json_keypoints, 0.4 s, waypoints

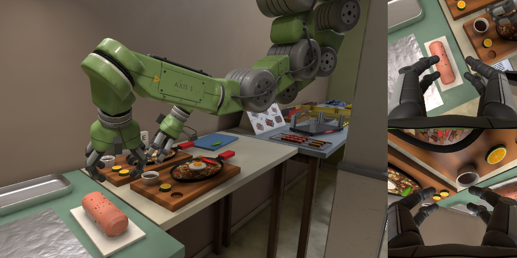R 410 361 98, 36 41 -84, -75 66 0, 59, tips 18 -37 139, 18 37 138, -18 37 138, -18 -37 138. L 284 553 149, 46 -22 -86, -43 -90 0, 49, tips 18 33 147, 18 -33 147, -18 -33 147, -18 33 146. Base. Camera -191 801 365, 67 -70 -23, -72 -69 1
{"right": {"points": [367.5, 311.9, 199.3, 440.0, 334.7, 98.4, 380.8, 386.5, 98.2], "thumb": [18.2, -37.4, 138.7], "index": [18.4, 37.3, 138.2], "middle": [-18.4, 36.8, 137.5], "ring": [-18.4, -36.8, 137.6]}, "left": {"points": [229.8, 578.5, 253.0, 269.7, 521.3, 149.3, 299.2, 583.9, 149.3], "thumb": [18.4, 32.6, 147.0], "index": [18.4, -32.6, 146.7], "middle": [-18.4, -33.1, 146.5], "ring": [-18.4, 33.1, 146.5]}, "base": [0.0, 0.0, 0.000]}

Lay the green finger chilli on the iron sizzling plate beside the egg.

{"right": {"points": [420.0, 177.8, 214.0, 476.4, 196.5, 102.5, 407.9, 235.7, 102.3], "thumb": [18.2, -37.7, 138.5], "index": [18.4, 37.4, 138.1], "middle": [-18.4, 36.8, 137.6], "ring": [-18.4, -36.5, 137.5]}, "left": {"points": [230.4, 577.9, 253.2, 270.1, 521.0, 149.4, 299.7, 583.7, 149.5], "thumb": [18.4, 32.2, 146.9], "index": [18.4, -32.7, 146.6], "middle": [-18.4, -32.8, 146.5], "ring": [-18.4, 33.5, 147.3]}, "base": [0.1, -0.2, 0.000]}
